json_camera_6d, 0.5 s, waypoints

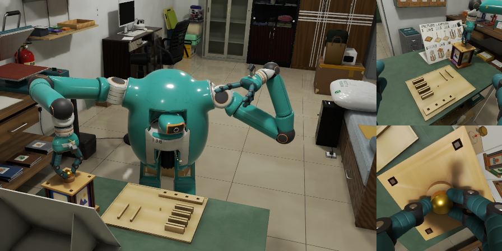R -419 161 1288, -3 92 39, -74 24 -63, 15, tips 0 -16 144, 12 17 146, -12 16 145. L 167 -114 1418, -75 48 -45, -64 -35 68, 126, tips 0 75 145, 12 -74 147, -12 -74 147. Base. Camera 873, 4 -91 -40
{"right": {"position": [-0.419, 0.161, 1.288], "rotation": [0.670, 0.306, -0.676, -0.741, 0.239, -0.627], "gripper": 0.015, "thumb": [0.000, -0.016, 0.144], "index": [0.012, 0.017, 0.146], "middle": [-0.012, 0.016, 0.145]}, "left": {"position": [0.167, -0.114, 1.418], "rotation": [-0.170, -0.801, -0.574, -0.638, -0.354, 0.683], "gripper": 0.126, "thumb": [0.000, 0.075, 0.145], "index": [0.012, -0.074, 0.147], "middle": [-0.012, -0.074, 0.147]}, "base": [0.000, 0.000, 0.000]}

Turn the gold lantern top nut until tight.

{"right": {"position": [-0.420, 0.167, 1.286], "rotation": [-0.374, 0.355, -0.857, -0.927, -0.176, 0.332], "gripper": 0.001, "thumb": [0.000, 0.014, 0.128], "index": [0.012, -0.008, 0.135], "middle": [-0.012, -0.008, 0.135]}, "left": {"position": [0.167, -0.114, 1.417], "rotation": [-0.171, -0.800, -0.576, -0.640, -0.354, 0.682], "gripper": 0.126, "thumb": [0.000, 0.075, 0.145], "index": [0.012, -0.074, 0.147], "middle": [-0.012, -0.074, 0.147]}, "base": [0.000, 0.000, 0.000]}
